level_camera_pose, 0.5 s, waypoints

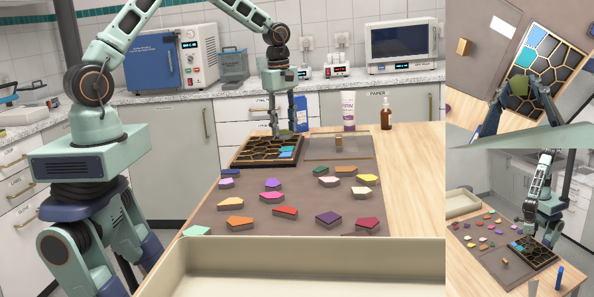R 147 356 1411, 0 100 0, -88 0 -48, 50. Base. Camera 447, -3 27 96, 99 12 0
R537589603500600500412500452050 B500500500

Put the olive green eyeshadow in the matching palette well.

R536591623501600501400501499048
